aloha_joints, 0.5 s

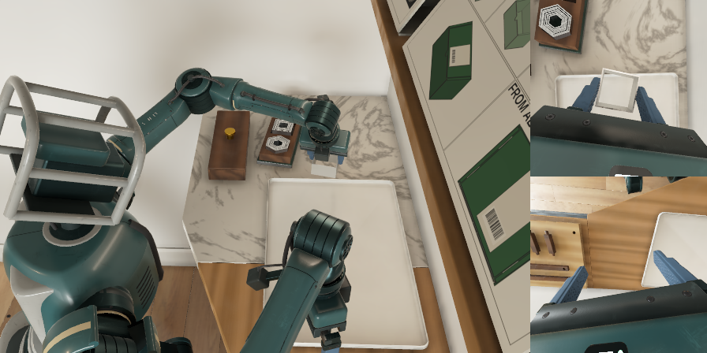R joints 144 57 -108 99 -56 113 -136, 370 -301 247, 0 0 -100, 0 100 0, 110. L joints 115 25 -110 71 85 -94 -80, 605 246 120, 26 42 -87, 86 -52 1, 60. Torso joints 266. Base. Camera 162 -763 986, 21 73 -65, 96 -27 0
[2.003, 0.445, -1.917, 1.242, 1.480, -1.645, -1.401, 0.54, 2.512, 0.994, -1.882, 1.726, -0.986, 1.972, -2.368, 1.00, 0.266, 0.000, 0.000, 0.000]

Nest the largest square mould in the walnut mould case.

[2.041, 0.725, -1.953, 1.326, 1.409, -1.602, -1.559, 0.47, 2.513, 0.994, -1.882, 1.725, -0.986, 1.973, -2.368, 1.00, 0.266, 0.000, 0.000, 0.000]
